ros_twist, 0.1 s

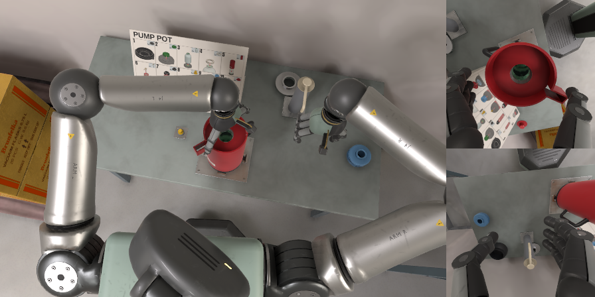R 443 -333 332, 0 0 -100, 15 99 0, 79, tips 0 -49 145, 23 48 147, 0 47 146, -23 47 147. L 466 -67 295, 2 -2 -100, -84 55 -3, 126, tips 0 87 137, 23 -86 139, 0 -86 139, -23 -86 139. Base. Camera 112 -74 1225, 30 1 -95, 4 -100 0

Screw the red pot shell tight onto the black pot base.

right_twist: {linear: {x: 0.000, y: 0.000, z: 0.000}, angular: {x: 0.00, y: 0.00, z: 0.00}}
right_gripper: {position: 0.078}
right_thumb: {thumb_x: 0.000, thumb_y: 0.000, thumb_z: 0.000}
right_index: {index_x: 0.000, index_y: 0.000, index_z: 0.000}
right_middle: {middle_x: 0.000, middle_y: 0.000, middle_z: 0.000}
right_ring: {ring_x: 0.000, ring_y: 0.000, ring_z: 0.000}
left_twist: {linear: {x: -0.003, y: -0.001, z: -0.062}, angular: {x: 0.00, y: 0.01, z: 0.29}}
left_gripper: {position: 0.126}
left_thumb: {thumb_x: 0.000, thumb_y: 0.000, thumb_z: 0.000}
left_index: {index_x: 0.000, index_y: 0.000, index_z: 0.000}
left_middle: {middle_x: 0.000, middle_y: 0.000, middle_z: 0.000}
left_ring: {ring_x: 0.000, ring_y: 0.000, ring_z: 0.000}
cmd_vel: {linear: {x: 0.000, y: 0.000}, angular: {z: 0.00}}
